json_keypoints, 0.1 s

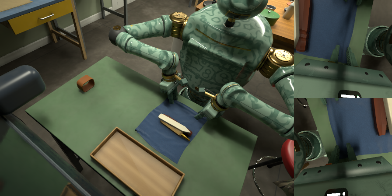R 389 -60 856, 2 35 -94, 100 -6 1, 24. L 392 82 856, -1 -35 -94, -100 5 -1, 23. Base. Camera 932 125 1505, -55 -34 -76, -59 80 7
{"right": {"points": [385.8, -101.6, 968.2, 366.9, -58.4, 855.7, 410.6, -60.9, 855.9]}, "left": {"points": [393.2, 123.5, 968.2, 370.4, 82.9, 855.5, 413.6, 80.7, 855.9]}, "base": [0.0, 0.0, 0.000]}

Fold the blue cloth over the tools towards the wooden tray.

{"right": {"points": [385.9, -101.2, 963.3, 366.6, -58.5, 850.7, 410.5, -61.0, 850.8]}, "left": {"points": [393.8, 123.0, 963.9, 371.1, 82.8, 851.1, 413.9, 80.8, 851.4]}, "base": [0.0, 0.1, 0.000]}
